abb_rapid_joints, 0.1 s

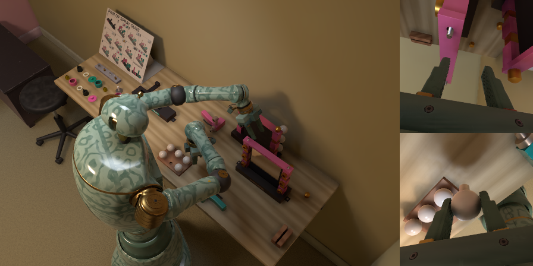R joints 73 -6 -94 84 108 -108 -46, 335 98 114, -11 -4 -99, -14 -99 5, 38. L joints 74 12 -53 70 98 -92 6, 610 -3 289, 22 -54 -81, 92 39 0, 46. Torso joints 369. Base. Camera 26 -815 1641, 21 55 -81, 92 -40 -3
T_ROB_R: MoveAbsJ [72.9,-5.8,-93.7,84.3,108.3,-107.8,-45.9], vmax, fine, tool0;
T_ROB_R: g_MoveTo 38.0;
T_ROB_L: MoveAbsJ [74.4,12.2,-53.1,69.7,98.3,-92.2,6.1], vmax, fine, tool0;
T_ROB_L: g_MoveTo 46.5;
Set_torso [369.2];
Set_base [0.0,0.0,0.0];

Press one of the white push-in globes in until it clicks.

T_ROB_R: MoveAbsJ [75.5,-0.5,-95.9,90.3,103.4,-109.9,-47.9], vmax, fine, tool0;
T_ROB_R: g_MoveTo 28.2;
Set_base [0.0,0.1,0.0];
